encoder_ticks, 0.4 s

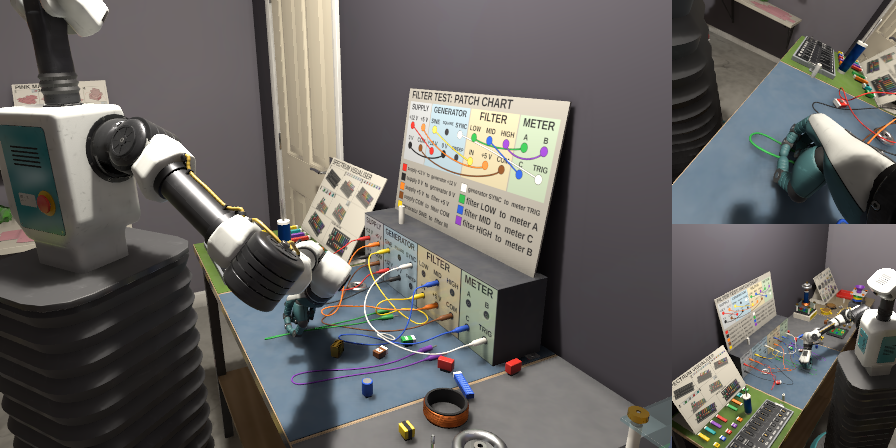R joints -30 60 117 86 -53 -38, 248 -304 12, -23 16 -96, 63 78 -2, 0, tips 18 35 106, 20 48 107, 6 44 66, -10 42 59, -22 41 54. Torso joints 446. Base. Camera -617 -922 637, 83 47 -32, 48 -88 -3
1706,2732,3378,3032,1445,1616,0,18,35,106,20,48,107,6,44,66,-10,42,59,-22,41,54,446,0,0,2048

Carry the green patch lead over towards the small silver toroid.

1758,2830,3444,3141,1352,1714,0,18,37,105,20,45,106,6,44,67,-10,41,60,-21,41,55,446,0,0,2048
